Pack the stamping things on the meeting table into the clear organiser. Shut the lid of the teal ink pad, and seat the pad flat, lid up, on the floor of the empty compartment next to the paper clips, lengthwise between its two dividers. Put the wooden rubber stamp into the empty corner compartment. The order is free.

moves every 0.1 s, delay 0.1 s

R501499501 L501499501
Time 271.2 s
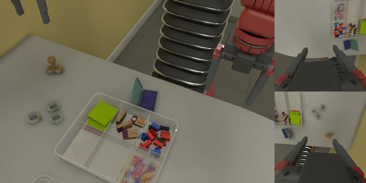C550 R429602404500600500410500544080e450532450 L552609340500600500410500544080e578530381

R501501502 L501500501
R501506502e499507497 L501505501e497507498
R501513502e499515498 L500512501e498515498
R501521501e499523498 L500521501e498523498
R501528501e499529498 L500528501e498529498
R501534501e500533497 L500534501e497533499
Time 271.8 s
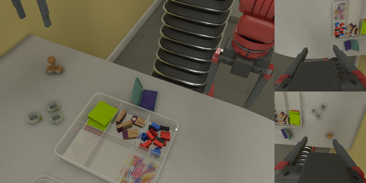C550 R430607404500600500410500544080e450538450 L552614340500600500410500544080e578536380

R501535501e500533498 L501535501e498534498
R501534501e500533498 L501533501e498534498
R500530501e499531498 L501530501e498532499
R501529501e500531498 L501529502e498531499
R500529501e500531498 L501529502e498531499
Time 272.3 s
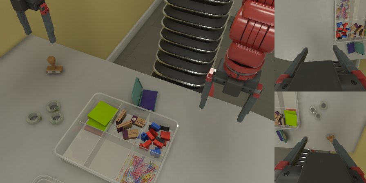C550 R430623404500600501410500544080e450551450 L552629339500600500410500544080e578549380

R501529501e500531498 L501529501e498531499
R500529501e500531498 L501530501e498532498
R501529501e500531498 L500530501e498532498
R501528501e500531498 L500529501e498531499
R501525501e500529498 L500524501e499529499
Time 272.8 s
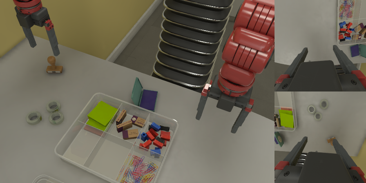C550 R430634404500600500410500544080e450564450 L552640340500600500410500544080e578561380

R500518501e499523498 L501518501e499524499
R501510501e499514498 Le500515498
hold
hold
R501501502
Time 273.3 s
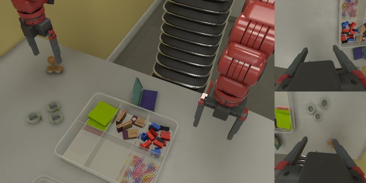C550 R430639404500600500410500544080e450570450 L552646339500600500410500544080e578567381

hold
hold
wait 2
L499499501
L497499501
L494499501
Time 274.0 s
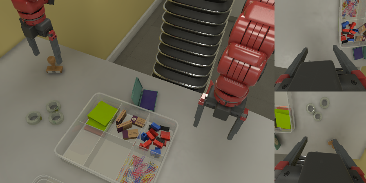C550 R430640404500600500410500544080e450570450 L552646340500600500410500544080e578567380

L490499501
L487500500500499500500
L484500500
L481500501501499501500
L477500502501499501500
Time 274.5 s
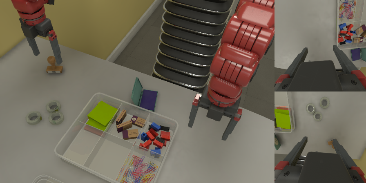C550 R430640404500600500410500544080e450570450 L546647339500600501410500543080e573567380

L474501503501498501500
L471502504501498500500
L469504506501498500500
L467505508502498499500
L466506510
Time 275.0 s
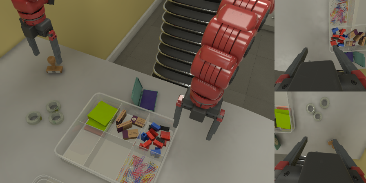C550 R430640404500600500410500544080e450570450 L535648340499600503409498541080e563569379

L464506513502498499500
L463507516502498499500
L463508519502497498500
L463509521502497497500
L464510524501497497500
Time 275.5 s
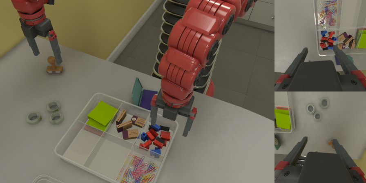C550 R430640404500600500410500544080e450570450 L520651346501600506408499538080e547571381

L465511526501498496500
L467511529501498496500
L469512532501498495500
L472512534501497495500
L476512536500497494500e464514530
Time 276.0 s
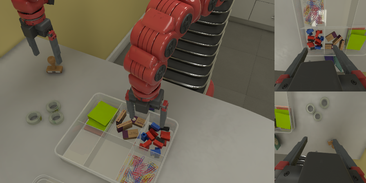C550 R429640404500600500410500544080e450570450 L506656356507599509406503535080e530575389

L479511537500497494500e466514531
L482511538499497493500e467514533
L486510539499497493500e470510535
L488507539498498493500e472506537
L491506538497498494500e474506538
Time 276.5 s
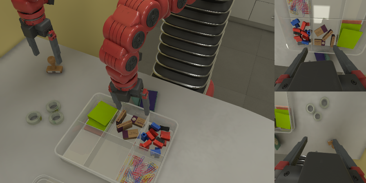C550 R429640404500600501410500544080e450570450 L497661370515598509405512530080e517581402

L493504536497498494500e478505536
L496503535496498494500e480506537
L498502532496498494500e482506534
L500500530496498494500e486505533
L501499527496498494500e489504530
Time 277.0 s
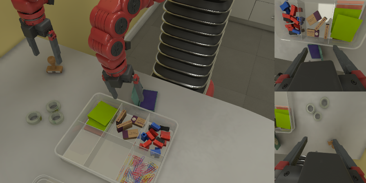C550 R429640404500600501410500544080e450570449 L495663383523597505406521527080e510583418

L502497525495498495500e489503530
L502496522495499496500e492502528
L503495520495499496500e494502526
L504495517495499497500e495501523
L504494515496498497500
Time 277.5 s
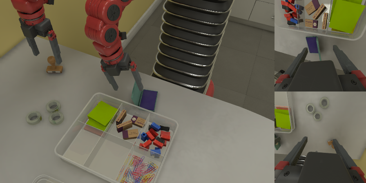C550 R429640404500600500410500544080e450570449 L495663393529596499407528523080e507584430

L504494514496499498500
L504494512497499498500
L504495510497499498500
L503495508
L503497506498500499500
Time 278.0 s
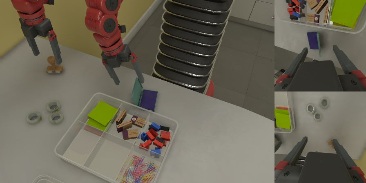C550 R429640404500600500410500544080e450570449 L496661397532595495407532520080e507584437

L503497504
L503498503499500499500
hold
L502499501
hold
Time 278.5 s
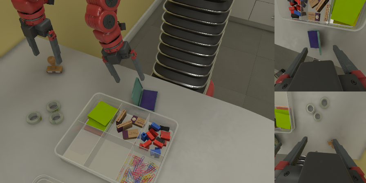C550 R429640404500600500410500544080e450570449 L496660399533594493408533519080e507584438

hold
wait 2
L503498501
hold
L503498501
hold
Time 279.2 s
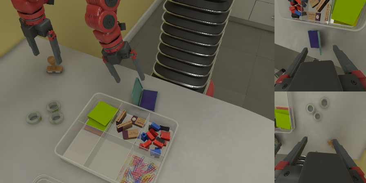C550 R429640404500600500410500544080e450570449 L497660399533594493408534519080e507584438

hold
L504506500500499501466e497494498
L507513499500499501460e497492497
L510521499500499502460e500494496
L511525498500500502463
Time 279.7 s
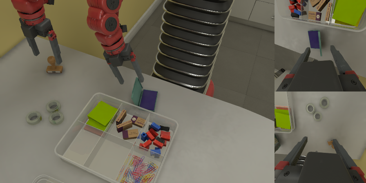C550 R429640404500600500410500544080e450570449 L498664398533594494407533519049e507582438

L510524497
L510521499
L505513499
hold
hold
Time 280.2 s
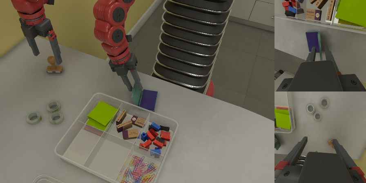C550 R429640404500600500410500544080e450570449 L501671398531595494407532519026e508585437

L502499501500500500474
hold
hold
hold
hold
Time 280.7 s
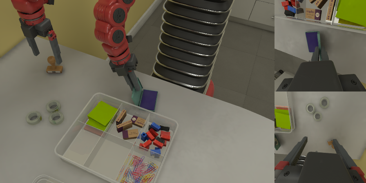C550 R429640404500600500410500544080e450570449 L501672398531595494407532519006e508585437

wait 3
L503486500499501498500
L505472499498502495500
L506453499497505490500e491485510
L505440497497508487500
L502436493496513485500
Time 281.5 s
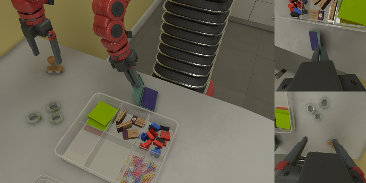C550 R429640404500600501410500544080e450570449 L502663397537593491410538521006e507581440

L498440488495516485500
L495456483495520488500
L494473480496522493500
L495487477497524496500
L494494474497525498500
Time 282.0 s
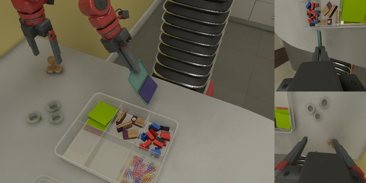C550 R429640404500600501410500544080e450570449 L501644391547585475424553539006e504581444

L494498472497526499500e507508504
L494500471497525499500e509505503
L493500470497525500500
L493500471497525499500
L492499471497526499500
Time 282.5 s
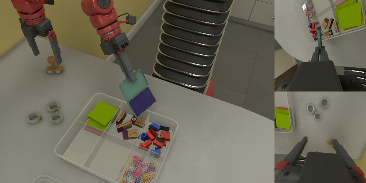C550 R429640404500600500410500544080e450570449 L498644380536583458443556560006e507583445

L492499471497525500500
L493499477498521500500
L496498481498515501500e512503496
L498497485498511501500e516518489
L498498488498510500500e520528484
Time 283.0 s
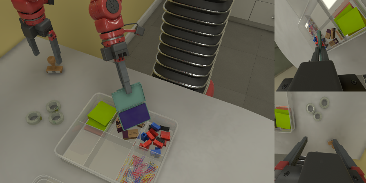C550 R429640404500600500410500544080e450570449 L494644369522581446464558573006e512584444

L497500490499511499500e521530480
L495502486499515499500e526528475
L493501481498519500500e531526469
L492501476498523500500e535525462
L493502475498525499500e536524461
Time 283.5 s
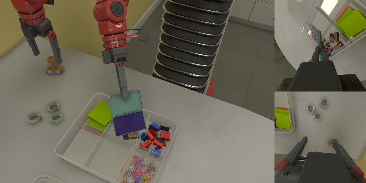C550 R429640404500600500410500544080e450570449 L492644363513580441478560577006e523596434

L493502474498526499500e533522461
L492501473498526500500e530520464
L492500473498525500500e525518468
L491499472497525500500
L491498472497525500500
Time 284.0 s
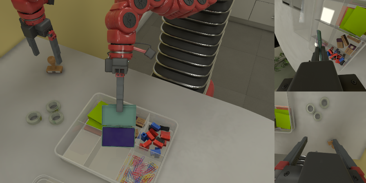C550 R429640404500600500410500544080e450570450 L488645353493579439507562578006e535604420

L491498473497525500500
L493497476498521501500
L495497482498517501500
L497496488498511501500
hold
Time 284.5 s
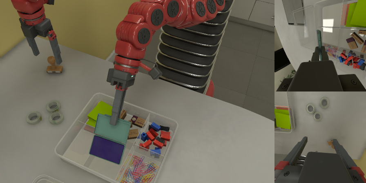C550 R429640404500600500410500544080e450570449 L485646344475577442530564571006e541605413

hold
L500497499
hold
hold
L501506500500500501500
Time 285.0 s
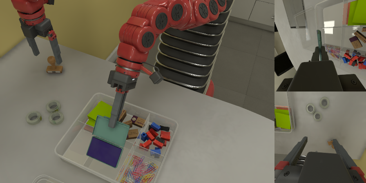C550 R429640404500600500410500544080e450570449 L485645343473577442532564570006e541605413

L501513499
L501521499
L501523500
L502525501
L502525501
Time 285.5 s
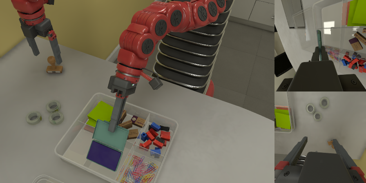C550 R429640404500600500410500544080e450570449 L484652342472577442532564570006e541609414

L502525500
L501525501
L501525502501500500500
L502524503503500499500
L503522502506499497500
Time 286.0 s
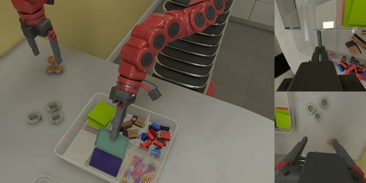C550 R429640404500600500410500544080e450570449 L484663342472577442532564570006e540614415

L503521502508499496500
L501517501508500496500
L501516501508500496500
L501509501
Le488490500
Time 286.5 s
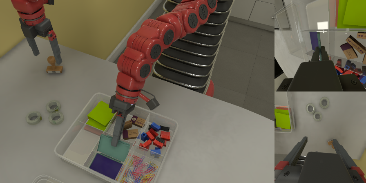C550 R429640404500600500410500544080e450570449 L485672342477584451535554577006e533610414

hold
hold
hold
L501498500
hold
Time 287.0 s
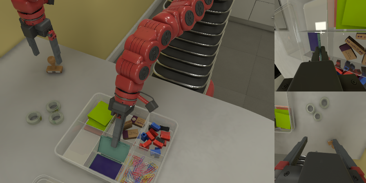C550 R429640404500600500410500544080e450570449 L485672343477584451535554577006e532609415

hold
hold
L501498500500500500510
L501497498500500501512
L498494494497500502500
L496491489493500503515
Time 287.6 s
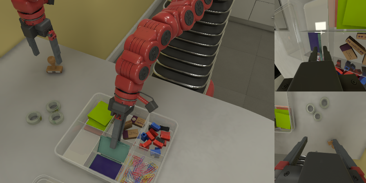C550 R429640404500600500410500544080e450570449 L484671342477584451535554577018e532609414

L492488482488500505500
L489486475484500507500
L486489469481500509500
L486495466480500509500
L487503470480500509500
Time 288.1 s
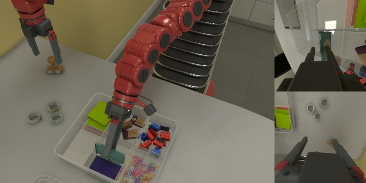C550 R429640404500600500410500544080e450570449 L480668331470570435529571564032e530610415

L488510476482501508500
L489514485487502506500
L493516490492502504500
L497514495495501503500
L500512499
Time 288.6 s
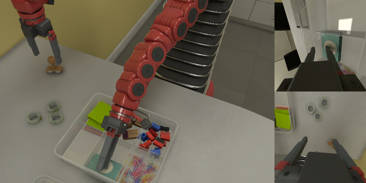C550 R429640404500600500410500544080e450570450 L476674324465556425524583551032e528617413

L501511501
R501499500 L503513503
L503512503
hold
hold
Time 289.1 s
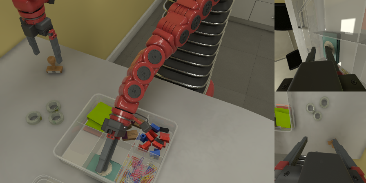C550 R430640405500600500410500544080e450570449 L475675324464553423523585548028e529619411

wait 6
L504509502502500500500
hold
R499501500499501501482 L504505501
R495507502498502502500e498499510 L503497500e507507500
R492509500495502504500e501505513 L502490499e511509500
